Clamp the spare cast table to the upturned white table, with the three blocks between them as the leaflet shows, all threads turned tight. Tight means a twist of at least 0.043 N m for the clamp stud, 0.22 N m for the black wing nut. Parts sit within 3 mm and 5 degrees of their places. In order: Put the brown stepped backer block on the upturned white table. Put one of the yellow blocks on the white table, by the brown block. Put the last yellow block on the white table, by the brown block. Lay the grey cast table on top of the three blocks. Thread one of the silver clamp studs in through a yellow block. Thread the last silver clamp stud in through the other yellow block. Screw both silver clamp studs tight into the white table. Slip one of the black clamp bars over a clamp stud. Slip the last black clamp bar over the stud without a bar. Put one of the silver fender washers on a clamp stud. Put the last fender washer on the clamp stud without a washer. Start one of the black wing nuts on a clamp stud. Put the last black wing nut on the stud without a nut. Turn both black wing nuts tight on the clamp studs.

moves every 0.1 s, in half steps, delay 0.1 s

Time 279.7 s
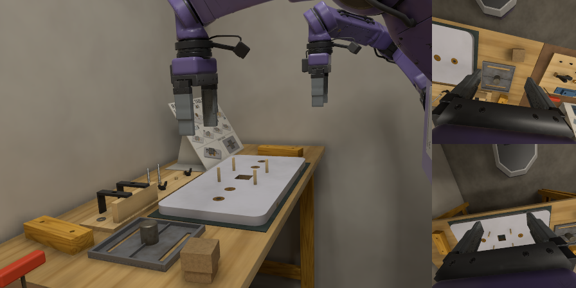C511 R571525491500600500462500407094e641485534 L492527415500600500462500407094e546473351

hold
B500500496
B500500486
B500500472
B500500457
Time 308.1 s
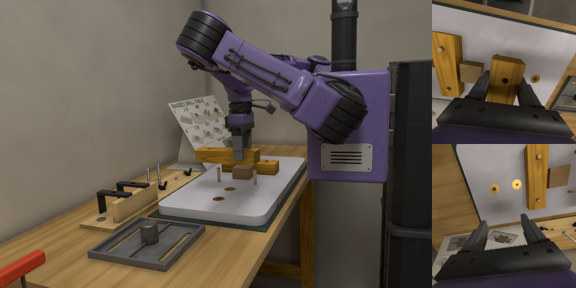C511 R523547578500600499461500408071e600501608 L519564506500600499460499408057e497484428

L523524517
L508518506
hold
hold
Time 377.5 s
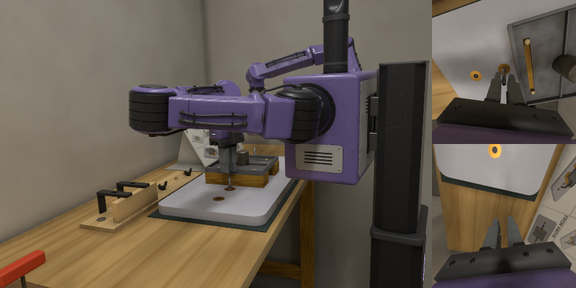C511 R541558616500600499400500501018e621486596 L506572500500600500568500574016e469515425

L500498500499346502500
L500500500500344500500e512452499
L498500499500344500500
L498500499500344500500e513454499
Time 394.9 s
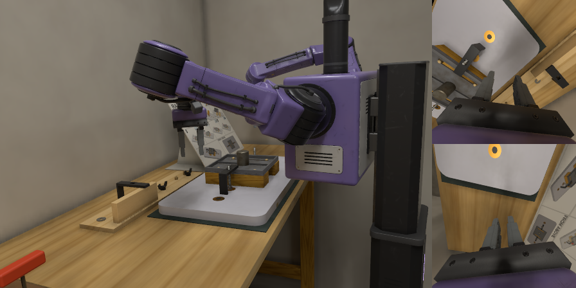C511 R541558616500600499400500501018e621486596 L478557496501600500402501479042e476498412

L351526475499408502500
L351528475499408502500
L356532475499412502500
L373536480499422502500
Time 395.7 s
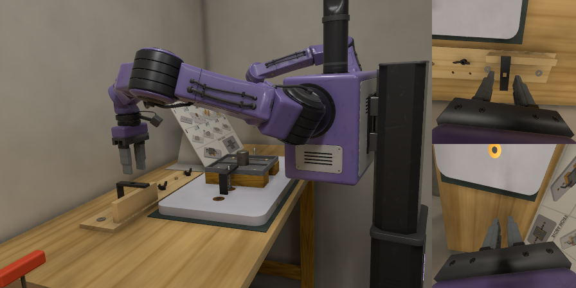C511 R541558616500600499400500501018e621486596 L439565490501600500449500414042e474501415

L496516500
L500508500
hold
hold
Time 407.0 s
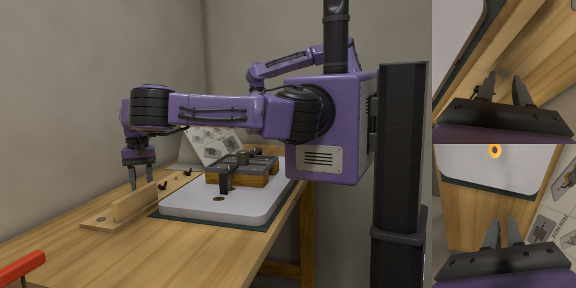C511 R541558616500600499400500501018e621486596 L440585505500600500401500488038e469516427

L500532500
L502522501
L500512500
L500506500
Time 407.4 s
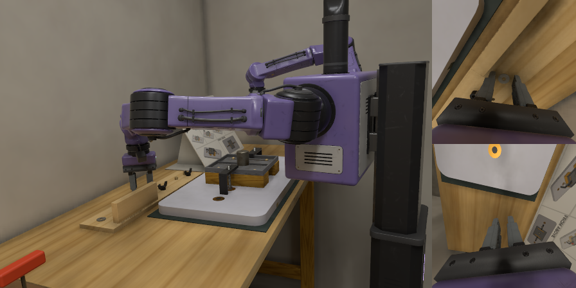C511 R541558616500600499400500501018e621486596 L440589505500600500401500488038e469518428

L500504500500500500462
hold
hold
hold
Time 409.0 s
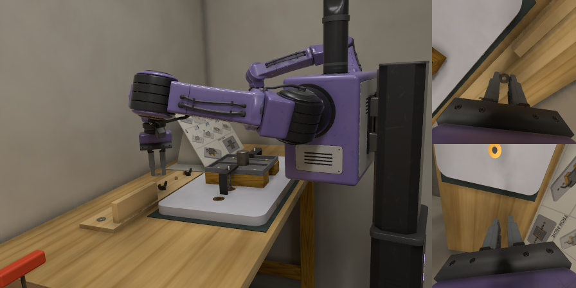C511 R541558616500600499400500501018e621486596 L454574514499600500402499480021e470509432

L638472579501478498500
L640476580501478498500e525458581
L640476580500478500500e530460586
L640478580500478500500e536462591
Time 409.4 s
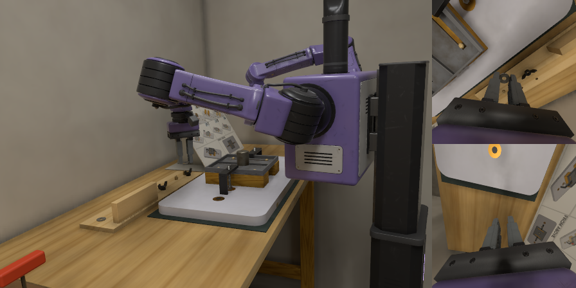C511 R541558616500600499400500501018e621486596 L475569525500600500405500469021e472502442

L640478580500478500500e543464596
L640478580501478498500e551464597
L640478580501478498500e559468599
L640478580501478498500e568470598
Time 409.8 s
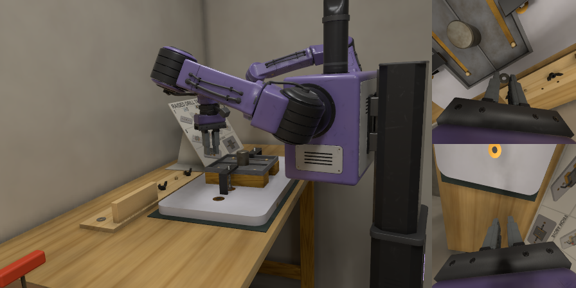C511 R541558616500600499400500501018e621486596 L496565537500600499409499458021e479497457

L640480580502478501500e575474597
L638484579502478501500e582480596
L626494572502480501500e580488586
L608504562501484498500e570498573
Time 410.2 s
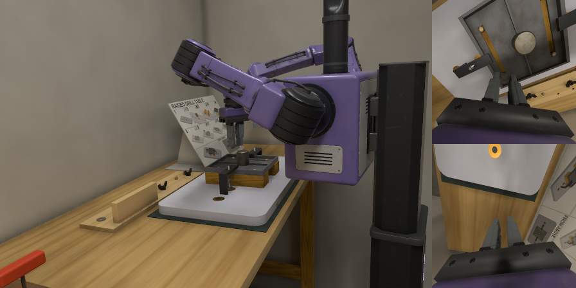C511 R541558616500600499400500501018e621486596 L514563548500600499414499449021e490492472

L573516542501488498500e548506550
L540524522e524512530
L516522509
hold
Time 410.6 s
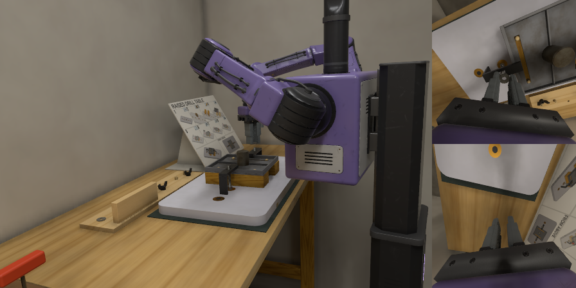C511 R541558616500600499400500501018e621486596 L531564557500600499419500441021e499492481

L500506500
hold
hold
hold
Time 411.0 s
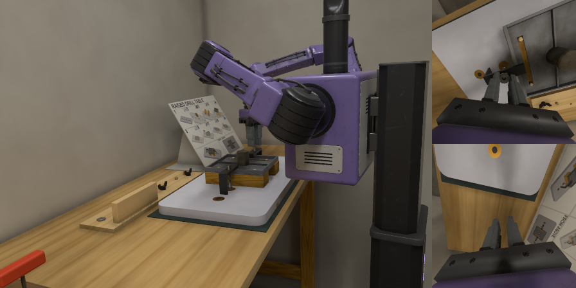C511 R541558616500600499400500501018e621486596 L531566558500600500419500441021e499493482

hold
L498502499
L497504501
L497510501
L498514499
L500520500
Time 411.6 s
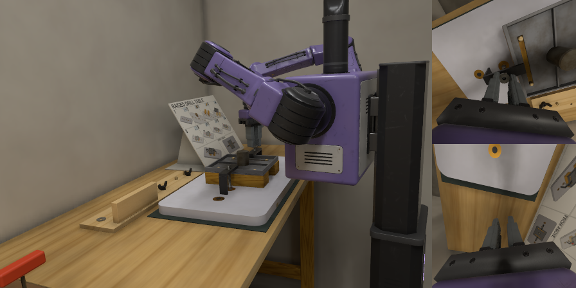C511 R541558616500600499400500501018e621486596 L531566558500600500419500441021e499494482

L501520498
L501516498
hold
hold
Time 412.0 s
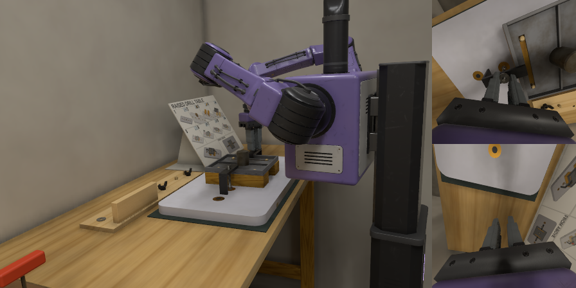C511 R541558616500600499400500501018e621486596 L531569558500600500419500441021e498495483

hold
hold
L501502498500500500511
hold
hold
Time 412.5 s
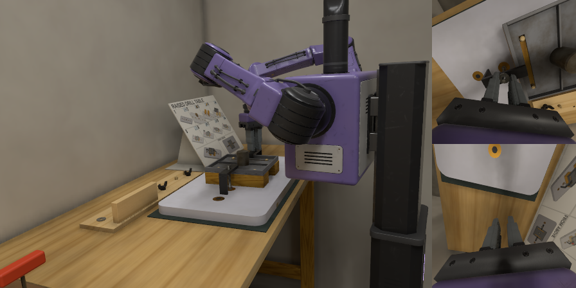C511 R541558616500600499400500501018e621486596 L531569558500600500419500441032e498495483

hold
L498494499
L500486500
L494472495
L482460486
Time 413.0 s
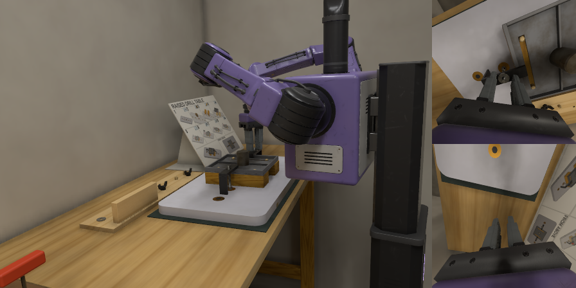C511 R541558616500600499400500501018e621486596 L531569558500600500419500441032e498494483

R491500491500488500506 L458454466e469478456
R473504477502470501500 L430458440e448478431
R446510454502442501500 L405468418e432482408
R419516431502414501500 L391482405e427488393
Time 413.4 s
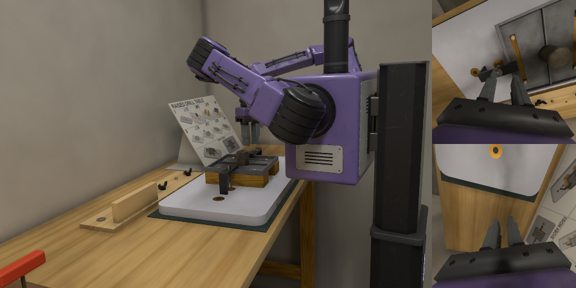C511 R540558616499600499400499496018e620486596 L526563554500600500419500441032e495491477

R401520414500394500500 L384494398e430494388
R389522404500380500500 L384500398e436502384
R385522400499376502500 L382504397499500502506e441508382
R383522399499372502500 L384508398e450514381
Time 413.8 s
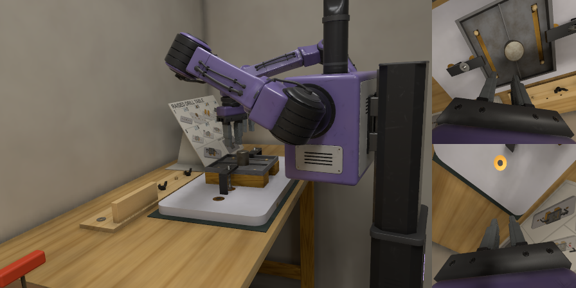C511 R527561605500600500413500451024e608486598 L510561540500600500419501441032e484490461

R383522399499372502500 L382508397e456520382
R382524397499372502500 L383510395e465524383
R382524397499372502500 L382508397e471528384
R382524397499372502500 L383508395e479530385
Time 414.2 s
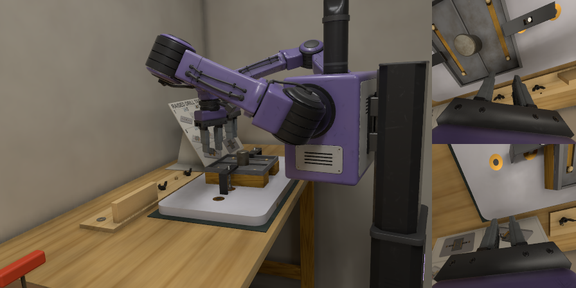C511 R510564590500600500462500408024e591488597 L492562525500600501419500441038e477492443

R383524399499372502500 L384508398e487532391
R383524399499372502500 L384508398e494534396
R383526399499372502500 L384510398498500499500e499532403
R383528399499372502500 L384508398e502534411
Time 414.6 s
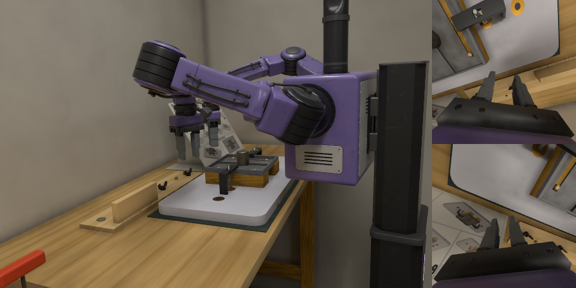C511 R492568576501600500527500404024e572494593 L475563510500600501419500441038e474497426

R389532404498380504500 L384508398e505536415
R404538415498394504500 L384508398e508536423
R427540437500420504500 L384508398e511534431
R456540461501450503500 L384510398e512532440
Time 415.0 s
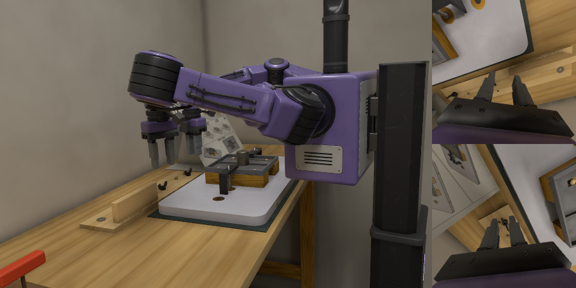C511 R475572561500600499579499438024e555504584 L457564495500600500419501441038e474502413

R477532483 L386512398e512530448
L386516398e511528457
L389526400e506532468
R500504500 L392542403
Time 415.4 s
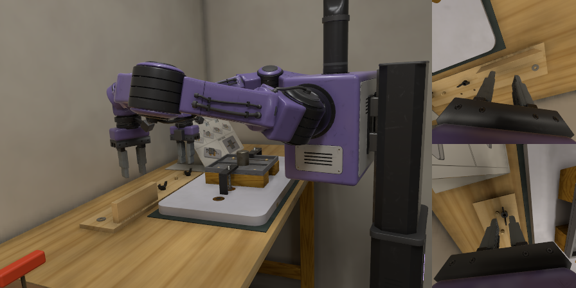C511 R470578556500600500590500457024e550509579 L439566480500600500419501441038e476507404

L406558416
L427572437
L454572460
L476560480
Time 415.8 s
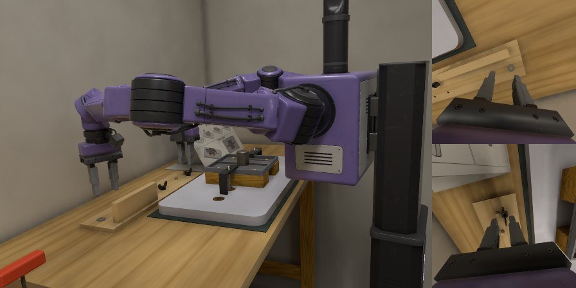C511 R470578556499600500590500457024e550509579 L424573466501600500419501441038e476512401

L491542491
hold
L500510500
hold
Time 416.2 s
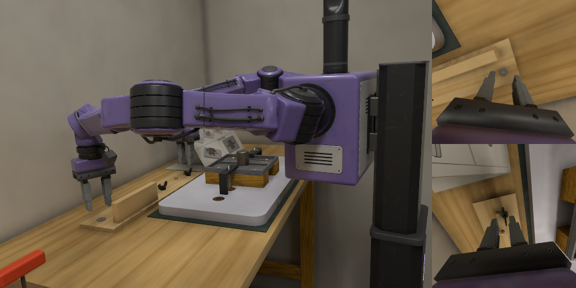C511 R470578556499600500590500457024e550509579 L421581464500600500419500441038e476514401

hold
hold
R502514501 L501512503
R504528500500502500500 L502522505
R504540500 L502534505
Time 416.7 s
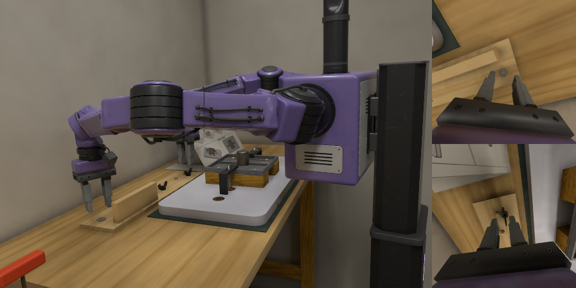C511 R470578556499600500590500457024e550509579 L421581464500600500419500441038e476514401

R502542501 L500538504
R500532500 L501538503
R500520500500500500476 L500532500
L500522500
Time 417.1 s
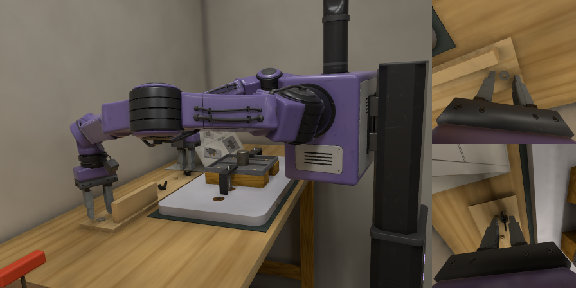C511 R470584557500600500590500456024e549512580 L421587465500600500419500441038e475516402

L501514498
hold
hold
hold
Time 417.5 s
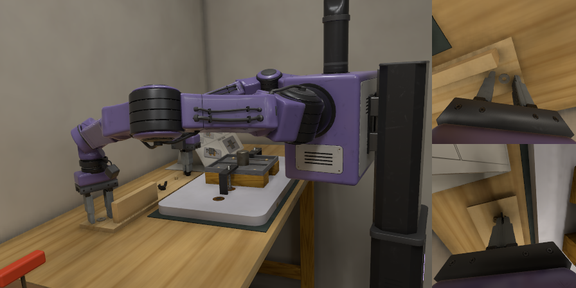C511 R470585556499600500590500456003e549512579 L421589464500600500419500441038e475516403

L500504500500500500462
hold
hold
hold
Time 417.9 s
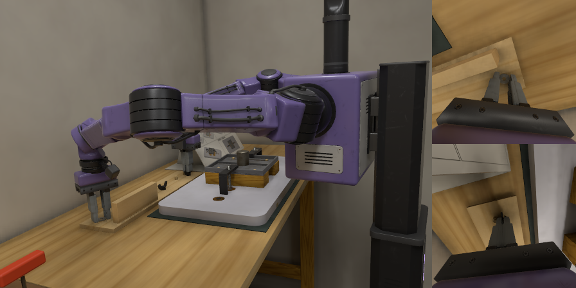C511 R470585556499600500590500456003e549512580 L421589464500600500419500441022e475516402

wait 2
R500494500 L500496500
R500482500 L500484500e502500496
R506462501500498500500 L502460501e502496495
R518442499500492500500 L507432503
R548424502500478500500 L523402508
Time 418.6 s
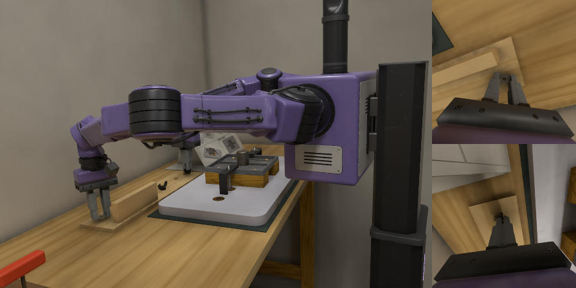C511 R470582557499600500590500456003e549511580 L421587464500600500419500441021e475516402

R578412502500460500500e564452553 L540382518
R608416504500446500500e585454569 L566380529
R627426504500434500500e600464575 L592392539
R640440506499428497500e607474574 L615416547
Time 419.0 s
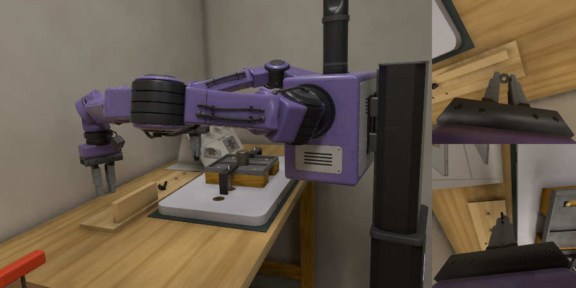C511 R481570557499600500597501474003e557504586 L427570467500600500419500441021e477512400

R645450504499424497500e611486570 L629442554
R648458503501424498500e614496564 L639466558
R650462503501422498500 L644482560
R651468504501422498500 L646492561
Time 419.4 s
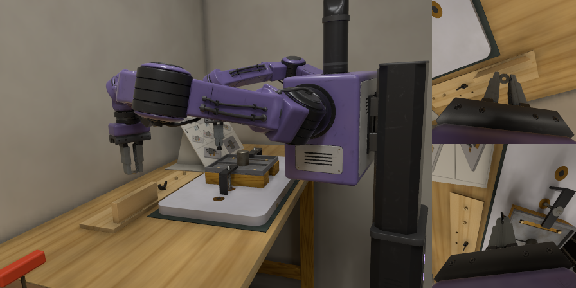C511 R502562557499600500599502512003e574501597 L446561475499600500419499441021e479507398

R650472503501422498500 L648496562e496474524
R634484503501430498500 L648498562e493472534
R611498502501442498500 L648498562e491468544
R574512500501460498500 L648498562e491460555
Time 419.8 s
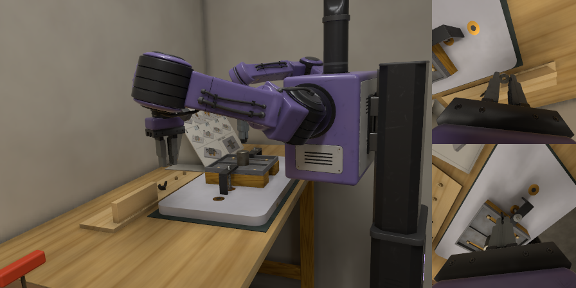C511 R522558557498600500589502545003e592502604 L465560483499600500419499441021e479503400

R541520501 L648500562e491454568
R518520499 L648504562e491452579
L644508560e493452589
L629514554e495460590
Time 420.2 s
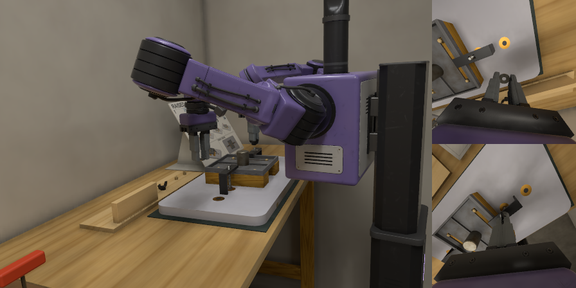C511 R531561558499600500580501560003e600506606 L489560493499600500419499441021e478497409

L609522545e496470582
L574528531e496486562
L543530517e494500537
L518524508
